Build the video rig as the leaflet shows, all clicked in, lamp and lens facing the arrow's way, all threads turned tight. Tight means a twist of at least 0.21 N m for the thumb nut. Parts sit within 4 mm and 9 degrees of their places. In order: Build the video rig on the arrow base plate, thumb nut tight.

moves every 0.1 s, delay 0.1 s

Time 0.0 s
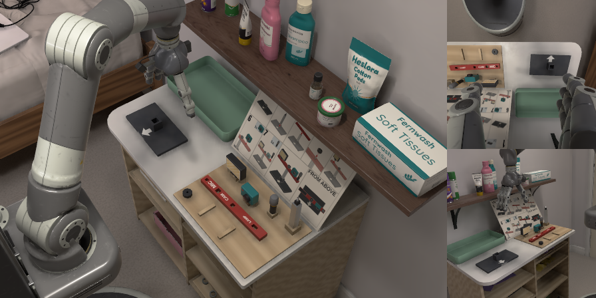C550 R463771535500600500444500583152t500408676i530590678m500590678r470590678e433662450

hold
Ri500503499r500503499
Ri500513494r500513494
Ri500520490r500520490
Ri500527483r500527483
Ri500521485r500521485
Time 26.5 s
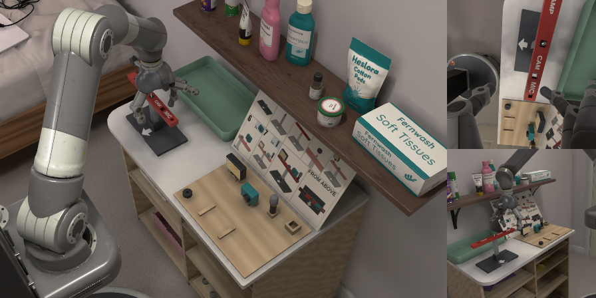C550 R450798542500600500574500567087t500437676i530625657m500547678r470625657e430671467

R521500457499492500500t500510500m500495500
R521503457499492500500t500510500m500495500
R520507458499491500500t500511500
R519512459500491500500t500512500m500498500
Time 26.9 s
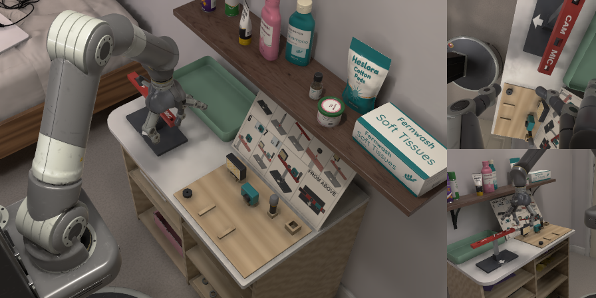C550 R458799525501600500566500575069t500446676i530625657m500539678r470625657e433665455

R519518461500492500500t500507500m500499500
R518524463499492500500t500508499i500498502m500486497r500497503
R515531468499492500500t500504500i500499500m500499500r500500501
R512536474500492500500t500508499i500499501m500492498r500498502
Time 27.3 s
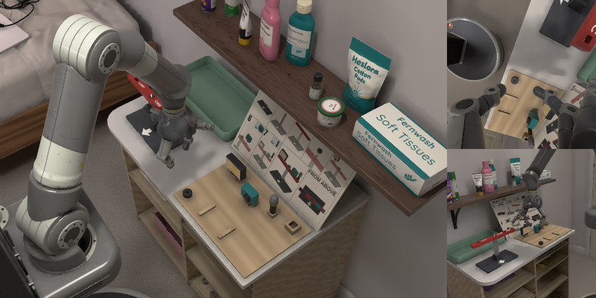C550 R467808506500600500553500585049t500458676i530624658m500531677r470624658e437663449

R509539481500493500500t500502500i500502498m500507501r500501499
R506539487500495500500i500504496r500501499
R503536492500497500500i500503497
R502529496500498500500i500503497
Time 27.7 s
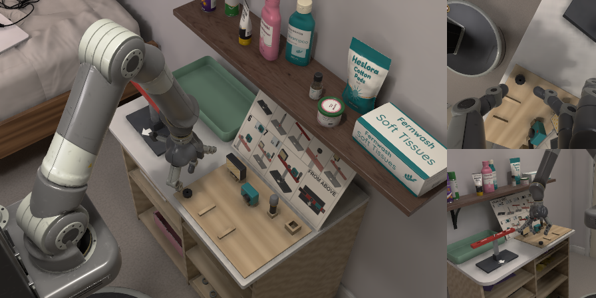C550 R471824499500600500545500589050t500461675i530623659m500534677r470623658e447669454

R501521499i500504496
R500514500
hold
R500501500
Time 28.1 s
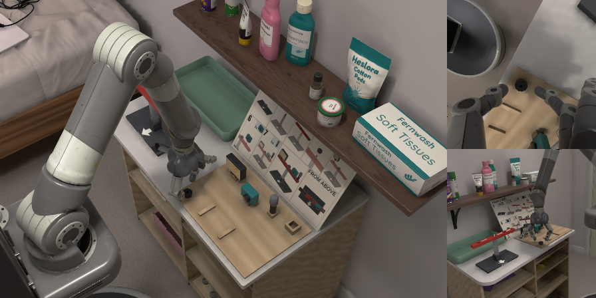C550 R471834498499600500544501590052t500461676i530622659m500537678r470623658e451676460

Ri500503497
hold
R500502499t500504500m500496500
R501507499i500503497
R501513500t500504500m500496500
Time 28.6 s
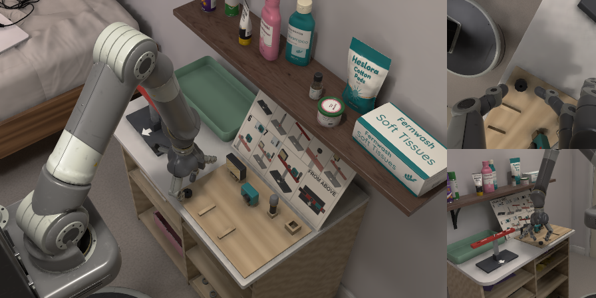C550 R471835498500600500544500590051t500462676i530621660m500536678r470623658e451676461

R501514500t500504500m500496500
R501511500t500504500m500496500
Rt500504500m500496500
R500501500t500504500m500496500
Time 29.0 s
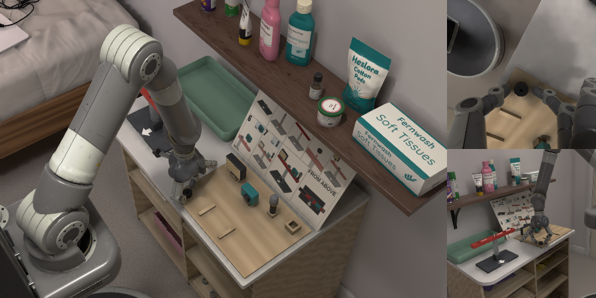C550 R471840498499600500544501590042t500466675i530621661m500531678r470623658e454680464

Rt500504500m500496500
Rt500504500m500496500
Rt500504500m500496500
Rt500504500m500496500
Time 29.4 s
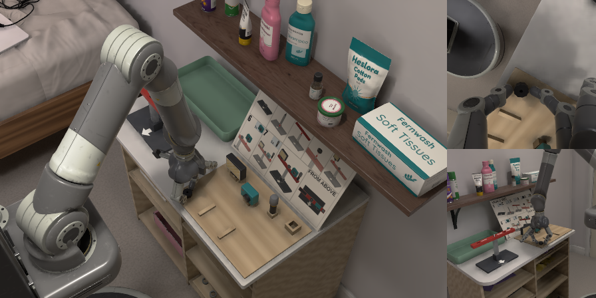C550 R471840498500600500544500590032t500471675i530621661m500526678r470623658e454680464

Rt500504500m500496500
Rt500501500m500496500
Rt500507498i500503497m500489496r500500499
Rt500518493i500499500m500472488r500497502
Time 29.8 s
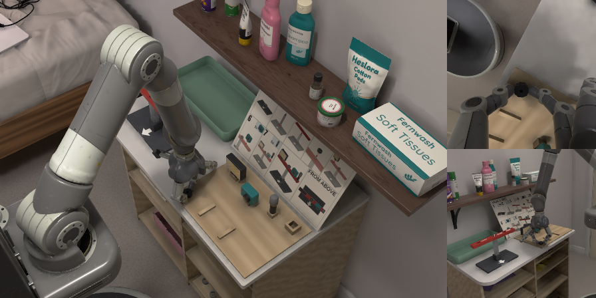C550 R471840498500600500544500590026t500474676i530621661m500523678r470623658e454680464

Rt500529487i500496503m500459477r500494505
R500496500t500529487i500494504m500459477r500494505
R500484501500499500500t500529487i500496503m500458477r500495504
R500469501500495500500i500498502r500496503
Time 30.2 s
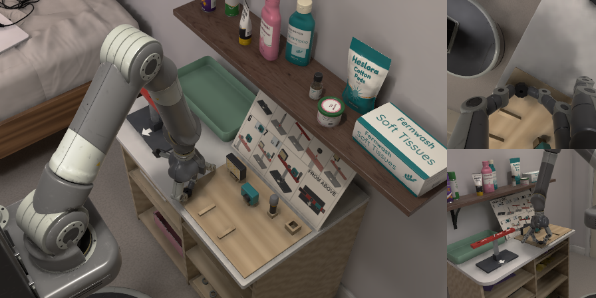C550 R471839498500600500544500590022t500476675i530610669m500521677r470614666e454679464

R499455502500485500500i500499500r500496503
R497448505500474500500
R496449508500464500500i500498501r500498502
R496455511499457500500i500493504
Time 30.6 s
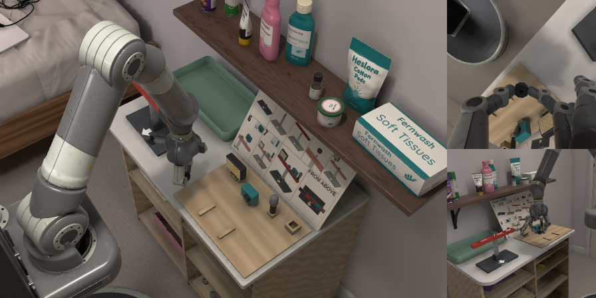C550 R470819500500600501515499599021t500476675i530608670m500521677r470609669e448668451

R495459515499455500500
R492462519499455501500r500497502
R490466524499455501500i500496502r500496502
R488471528500455500500
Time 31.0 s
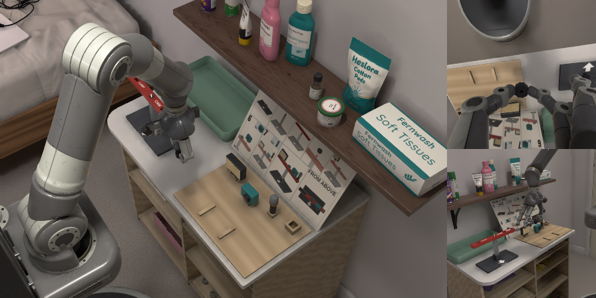C550 R467800507500600500449500586021t500476675i530601674m500521677r470607671e443662441

R486477533500455500500
R484482536499455501500i500497501r500496502
R484489538499455501500
R483494539500456500500i500497501r500495502
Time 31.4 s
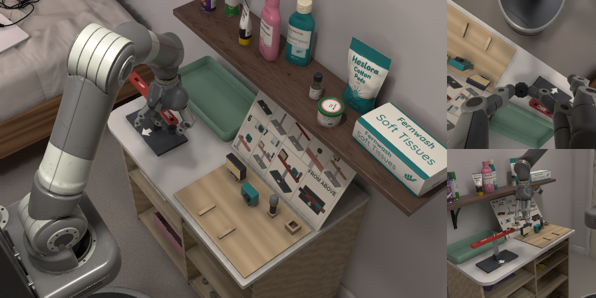C550 R461791522500600500405500532021t500476675i530597675m500521677r470602673e445663442

R483498540501456500500
R483501540501455500500i500498501r500496502
R483503539500456500500r500496502
R482503540500456500500
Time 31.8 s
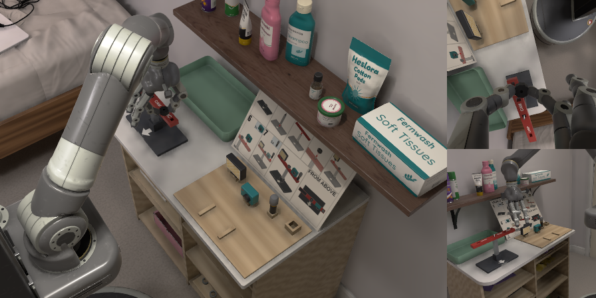C550 R454790539500600500407500464021t500476675i530595676m500521677r470597675e451671452

R481503543501455500500
R481504544501458500500
R481506544501468500500
R482509539501479500500
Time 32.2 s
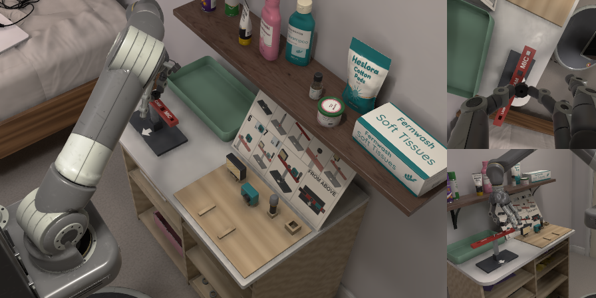C550 R446792558500600499448499415021t500476675i530594677m500521677r470595677e455683466

R488513526501489500500
R495514513
R499508504
hold
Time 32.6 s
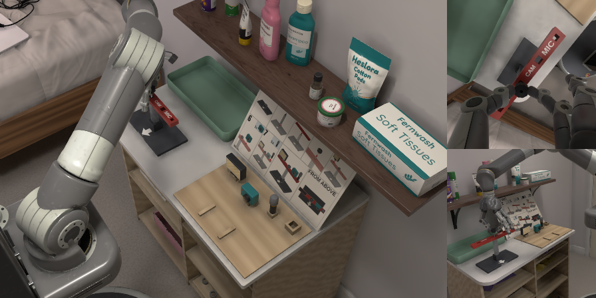C550 R441797569500600499461499408021t500476675i530594677m500521677r470595677e453692477

hold
hold
hold
R500501499
R500503499
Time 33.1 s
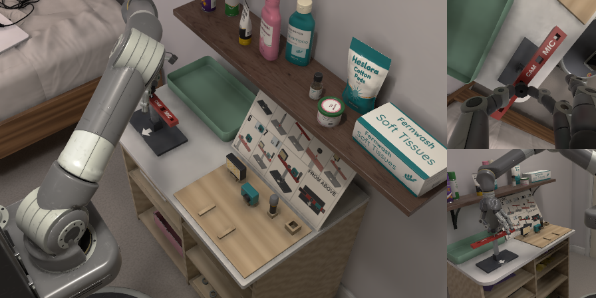C550 R441797569500600500461500408021t500476675i530594677m500521677r470595677e453692477

R500504500
R500504500
R500504500
R500504499
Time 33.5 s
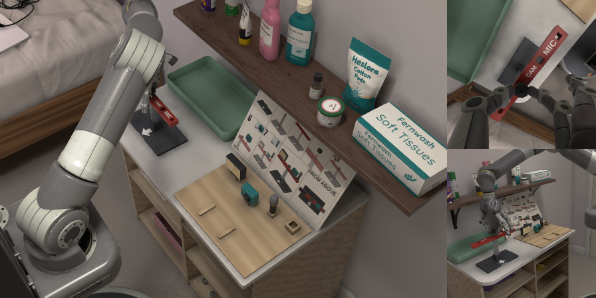C550 R441799569500600500461500408021t500476675i530594677m500521677r470595677e453693478

R500504499
R500505500
R500505500
R500503500
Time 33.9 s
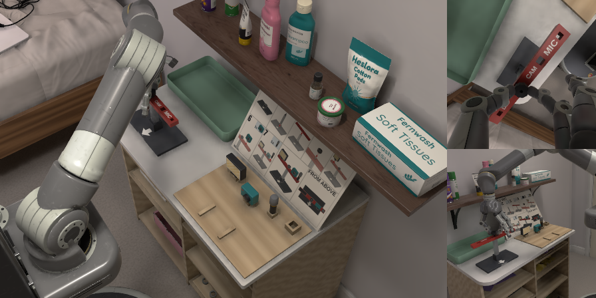C550 R441801568500600500461500408021t500476675i530594677m500521677r470595677e454694478

R500501500
hold
hold
R500501499500512500500
R500501499500525500500
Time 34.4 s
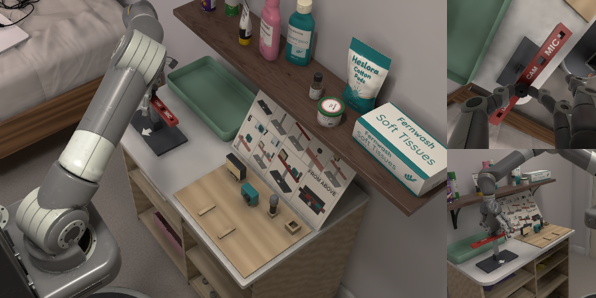C550 R441802569500600500461500408021t500476675i530594677m500521677r470595677e454694479

R500501499500537500500e488493501
R500501499500546500500
R500501499500550499500
R500501499500551500500
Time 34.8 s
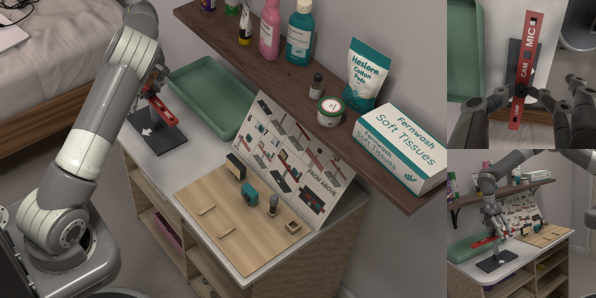C550 R441802569500600500419500441021t500476675i530594677m500521677r470595677e450692479

R500501499500551500500
R500501499500551500500
R500501499500552500500
R500501499500552500500
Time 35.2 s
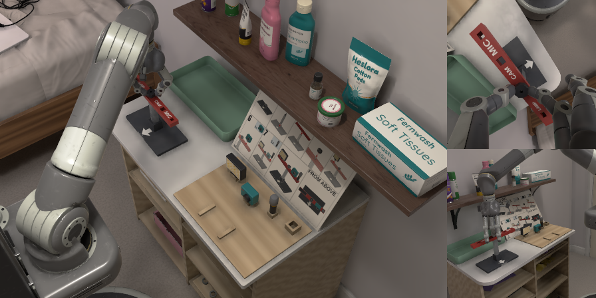C550 R441802569500600500401500516021t500476675i530594677m500521677r470595677e444689480

R500501499500552500500
R500501499500552500500
R500501499499551500500
R500501499499551500500
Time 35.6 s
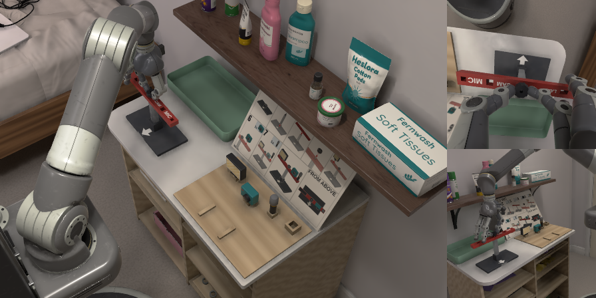C550 R441802569500600501435499576021t500476675i530594677m500521677r470595677e439687481

R500501499500552500500
R499501499500553500500
R499501499500553500500
R500501499500553500500
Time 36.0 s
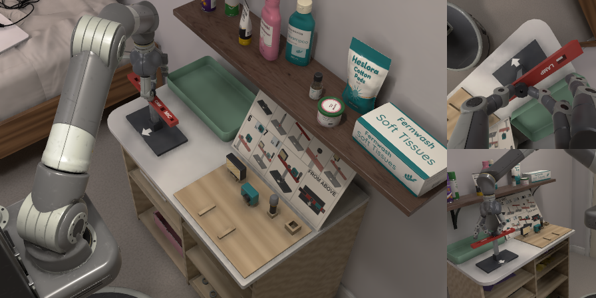C550 R441802569500600500510500600021t500476675i530594677m500521677r470595677e432685482

R500501499500554500500
R499501500500554500500
R499501500500554500500
R500501500500553500500
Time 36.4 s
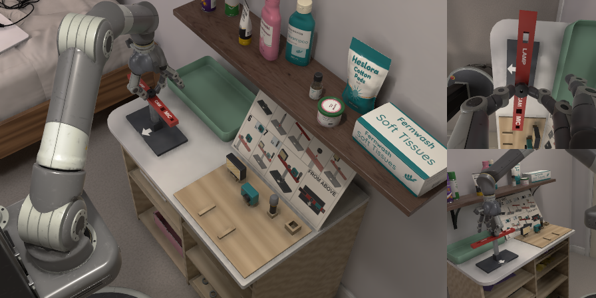C550 R441802569500600500586500551021t500476675i530594677m500521677r470595677e425685483

R500501500500553501500
R499501500500554501500
R499501500500554500500
R500501500500553500500
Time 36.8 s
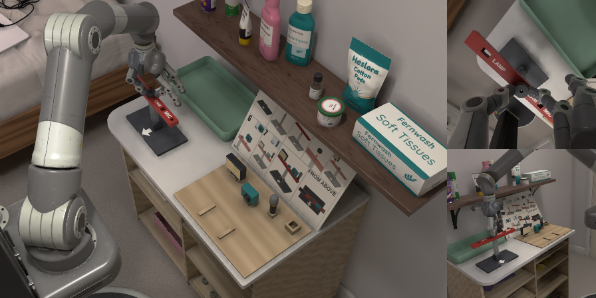C550 R441802568500600500598500481021t500476675i530594677m500521677r470595677e418685485

R500501500500553500500
R500501500500554500500
R500501500500555500500
R500501500500556500500
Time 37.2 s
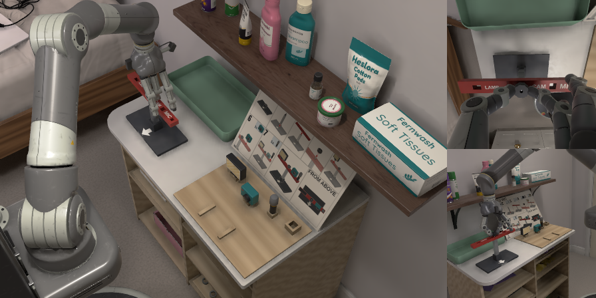C550 R441802568500600500542500409021t500476675i530594677m500521677r470595677e411686487

R500501500500556500500
R500501499500553500500
R500501499500543500500e480509505
R500501499500530500500e477511506
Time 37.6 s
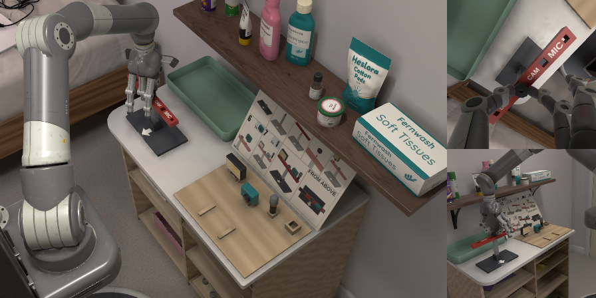C550 R441802569500600500468500405021t500476675i530594677m500521677r470595677e402689489

R500501499500515500500
hold
R500501499500500500500
hold
